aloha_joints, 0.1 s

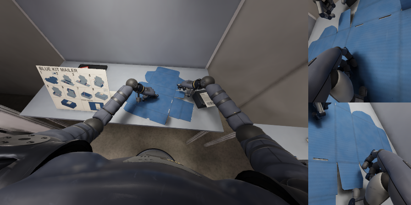R joints 39 26 -44 74 58 -56 -25, 610 -129 44, 1 1 -100, 66 75 1, 30, tips 17 16 107, 16 78 107, 6 44 74, -10 40 66, -22 39 60. L joints 24 19 -28 80 53 -67 -47, 535 109 -1, 1 0 -100, -41 91 0, 31, tips 16 -15 107, 16 -79 107, 6 -43 74, -10 -40 66, -21 -39 60. Torso joints 754. Base. Camera 116 10 669, 51 8 -86, 16 -99 0
[0.419, 0.325, -0.494, 1.392, 0.923, -1.167, -0.829, 0.32, 0.016, -0.015, 0.107, 0.016, -0.079, 0.107, 0.006, -0.043, 0.074, -0.010, -0.040, 0.066, -0.021, -0.039, 0.060, 0.680, 0.447, -0.763, 1.285, 1.007, -0.976, -0.437, 0.31, 0.017, 0.016, 0.107, 0.016, 0.078, 0.107, 0.006, 0.044, 0.074, -0.010, 0.040, 0.066, -0.022, 0.039, 0.060, 0.754, 0.000, 0.000, 0.000]

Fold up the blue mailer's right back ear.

[0.414, 0.322, -0.494, 1.381, 0.928, -1.158, -0.839, 0.33, 0.017, -0.014, 0.107, 0.016, -0.079, 0.107, 0.006, -0.044, 0.074, -0.010, -0.040, 0.067, -0.021, -0.039, 0.060, 0.573, 0.466, -0.699, 1.263, 1.141, -0.788, -0.627, 0.32, 0.016, 0.015, 0.107, 0.016, 0.078, 0.107, 0.006, 0.044, 0.074, -0.010, 0.040, 0.066, -0.021, 0.039, 0.059, 0.753, 0.000, 0.000, 0.000]
